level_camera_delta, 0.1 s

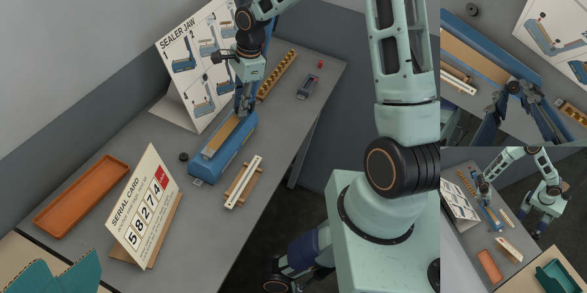R 116 728 857, 1 100 1, -37 -1 93, 25. Base. Camera 841, 6 72 69, 100 -8 0

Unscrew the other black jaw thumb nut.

R499500499500497500490 B500500500
